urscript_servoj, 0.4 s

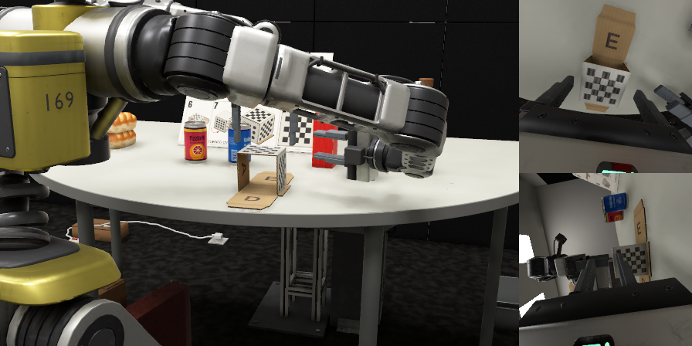R joints 66 50 -89 65 2 70 -29, 519 -178 101, 10 99 0, 8 0 -100, 36. L joints 103 -4 -107 63 -70 80 -102, 483 -65 111, 0 0 -100, 26 -97 0, 108. Torso joints 287. Base. Camera -557 -648 338, 84 48 -25, 50 -87 1
servoj([1.1451, 0.8745, -1.5573, 1.1281, 0.0381, 1.2274, -0.5089]) # right
rq_move(171) # right
servoj([1.8008, -0.0744, -1.8740, 1.0995, -1.2161, 1.4008, -1.7717]) # left
rq_move(4) # left
set_torso([0.287])
set_base([0.000, 0.000, 0.0000])

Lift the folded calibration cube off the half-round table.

servoj([1.1449, 0.8746, -1.5571, 1.1283, 0.0374, 1.2277, -0.5103]) # right
servoj([1.7590, -0.0692, -1.8981, 1.1118, -1.2450, 1.3587, -1.7642]) # left
